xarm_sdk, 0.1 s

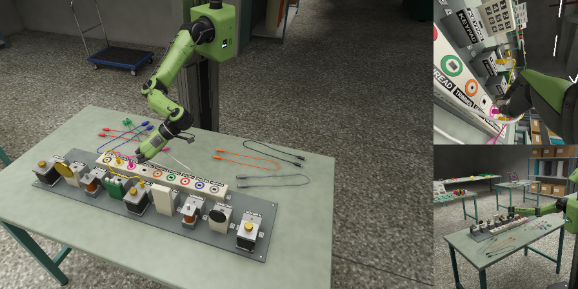R 342 -682 104, -62 -27 -74, 33 -94 8, 3, tips 15 34 125, 16 58 126, 6 46 62, -10 43 56. Base. Camera 1052 -982 796, -54 53 -66, 70 71 -1
arm.set_servo_cartesian([341.5, -682.4, 103.5, 174.0, 42.0, 15.2])
arm.set_gripper_position(24)
arm.move_thumb(14.5, 33.9, 125.1)
arm.move_index(16.1, 57.6, 126.4)
arm.move_middle(6.1, 45.5, 62.1)
arm.move_ring(-10.0, 42.8, 55.6)
base.move(0.0, 0.0, 0.0)

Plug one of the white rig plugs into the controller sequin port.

arm.set_servo_cartesian([346.6, -684.7, 91.9, 175.4, 42.1, 18.4])
arm.set_gripper_position(1)
arm.move_thumb(16.6, 46.2, 122.0)
arm.move_index(17.9, 45.6, 122.3)
arm.move_middle(6.0, 45.1, 62.5)
arm.move_ring(-9.9, 42.4, 55.6)
